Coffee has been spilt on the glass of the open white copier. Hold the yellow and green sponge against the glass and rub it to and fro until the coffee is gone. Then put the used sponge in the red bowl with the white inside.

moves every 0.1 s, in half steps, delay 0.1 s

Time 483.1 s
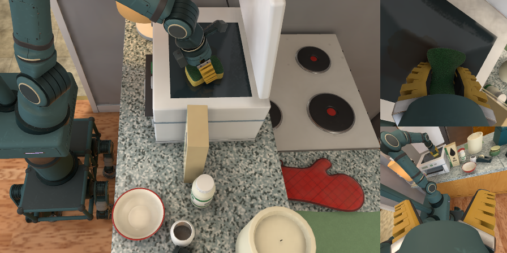C560 R340614310584543532522527406087e282599376 L517668390537593504535490407037e421596401

L490486489
L477470479500502500500
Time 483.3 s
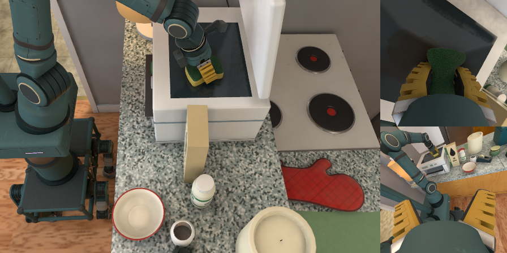C560 R340614310584543532522527406087e282599376 L517668390537593504535489407037e421596401

L452458466500506500500
L430456460500512500500
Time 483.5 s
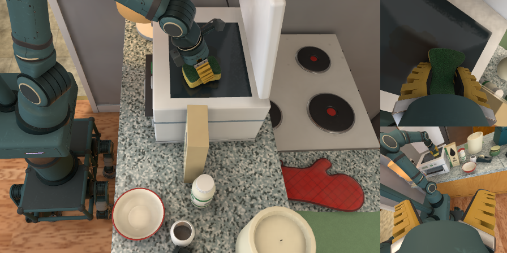C560 R340615310584543532522527406087e282599376 L514665387537593503535489407037e418595402

L414460453500520500500
L410470447500526500500
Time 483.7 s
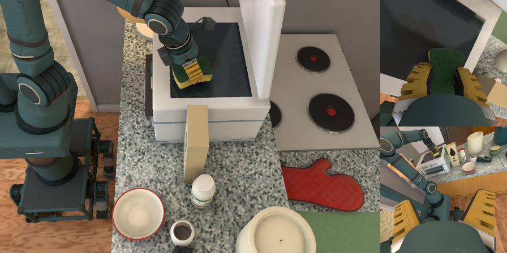C560 R340615310584543532522527406087e282599376 L506660383537593501530489405038e411595405

L409480438499530502500
L414490432499532502500
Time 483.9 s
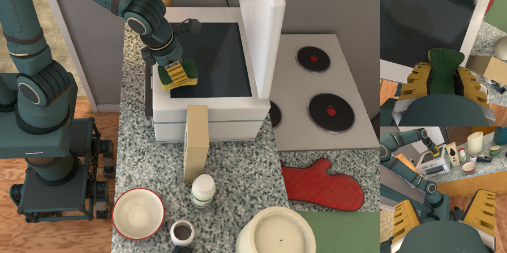C560 R340614310584543532522527406087e282599376 L496657377538593498520490403038e403595409

L420498423499532502500
L429504414499532502500
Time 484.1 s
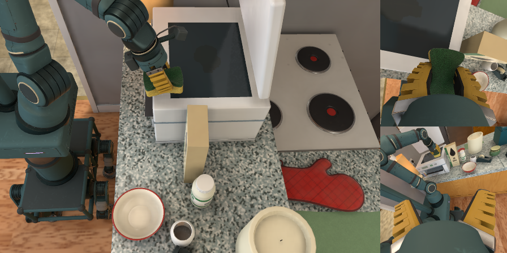C560 R340614310584543532522527406087e282599376 L487656370537593494509490401038e398596413

L442510409499530502500
L451518402500532500500
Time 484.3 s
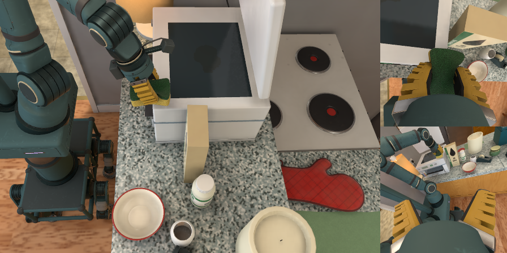C560 R340614310584543532522527406087e282599376 L480657361536593489498490401038e396597415

L464526399500532500500
L473530397499530502500
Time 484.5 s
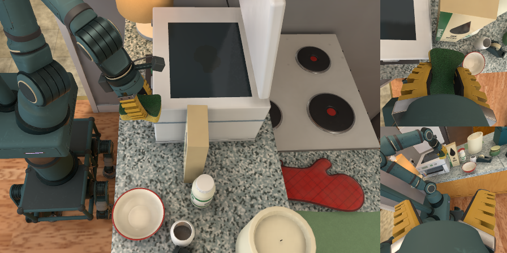C560 R340614310584543532522527406087e282599376 L476659351535593486487490401038e398597415

L482538396499530502500
L490544397498530499500
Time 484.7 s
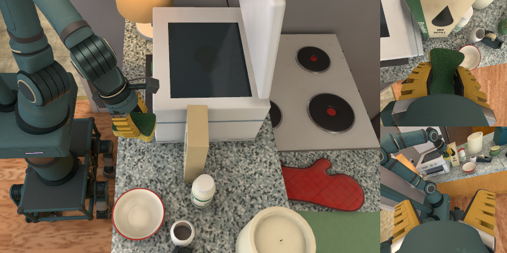C560 R340614310584543532522527406087e282599377 L473662340532593482476490403038e403596412

L497550403498532499500
L501556404497532501500
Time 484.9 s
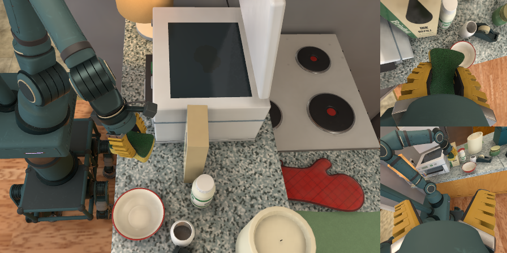C560 R340615310584543532522527406087e282599377 L472667329530593479466490407038e410595407

L505566410500532500500
L504572417500530500500
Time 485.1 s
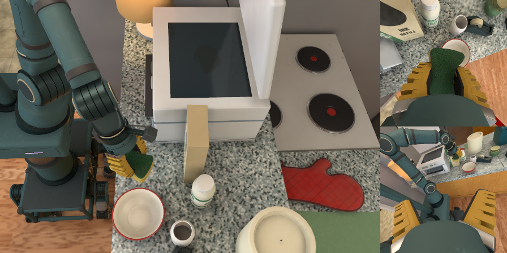C560 R340614310584543532522527406087e282599377 L472673320527593476455490411038e418595401

L504578427498524499500
L502578435498518499500
